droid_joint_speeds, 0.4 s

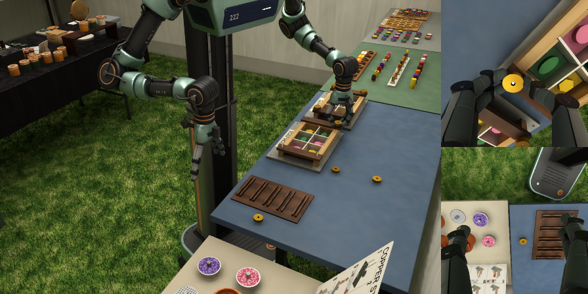R joints -28 33 132 29 -98 -91, 269 -309 192, 0 0 -100, -38 92 0, 126, tips 0 -75 146, 12 74 147, -12 74 147. L joints -30 28 110 25 -78 70, 257 351 74, 0 0 -100, -48 -88 0, 20, tips 0 19 145, 12 -18 147, -12 -18 146. Torso joints 931. Base. Camera 1067 -865 881, -67 51 -55, 62 78 -4

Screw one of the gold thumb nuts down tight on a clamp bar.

[0.00, 0.00, 0.00, 0.00, 0.00, 0.00, 0.00, 0.000, 0.000, 0.000, 0.000, 0.000, 0.000, 0.000, 0.000, 0.000, 0.00, 0.01, 0.00, 0.01, 0.01, -2.12, 0.96, 0.000, 0.007, 0.002, 0.000, -0.003, 0.002, 0.000, -0.003, 0.002, 0.000, 0.000, 0.000, 0.000]
